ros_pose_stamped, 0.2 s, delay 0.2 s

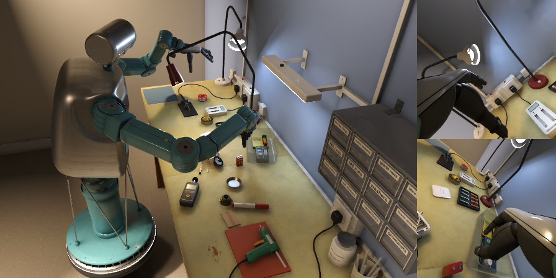R 645 -216 93, 4 6 -100, 55 84 7, 20, tips 15 22 125, 15 71 126, 6 43 74. L 572 249 254, 39 0 -92, -92 0 -39, 96, tips 15 12 123, 21 -106 124, 4 -106 125. Camera 177 -1290 910, 22 79 -57, 96 -27 0
right_pose: {position: {x: 0.6451, y: -0.2164, z: 0.0928}, orientation: {x: 0.285, y: 0.958, z: 0.032, w: 0.009}}
right_gripper: {position: 0.0200}
right_thumb: {thumb_x: 0.0151, thumb_y: 0.0221, thumb_z: 0.1247}
right_index: {index_x: 0.0151, index_y: 0.0709, index_z: 0.1256}
right_middle: {middle_x: 0.0064, middle_y: 0.0434, middle_z: 0.0739}
left_pose: {position: {x: 0.5716, y: 0.2492, z: 0.2544}, orientation: {x: -0.692, y: 0.694, z: -0.140, w: 0.139}}
left_gripper: {position: 0.0960}
left_thumb: {thumb_x: 0.0151, thumb_y: 0.0119, thumb_z: 0.1231}
left_index: {index_x: 0.0212, index_y: -0.1056, index_z: 0.1243}
left_middle: {middle_x: 0.0041, middle_y: -0.1062, middle_z: 0.1253}

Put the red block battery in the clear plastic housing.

right_pose: {position: {x: 0.6198, y: -0.2355, z: 0.0911}, orientation: {x: 0.129, y: 0.991, z: 0.019, w: 0.025}}
right_gripper: {position: 0.0196}
right_thumb: {thumb_x: 0.0152, thumb_y: 0.0221, thumb_z: 0.1247}
right_index: {index_x: 0.0150, index_y: 0.0711, index_z: 0.1256}
right_middle: {middle_x: 0.0064, middle_y: 0.0434, middle_z: 0.0740}
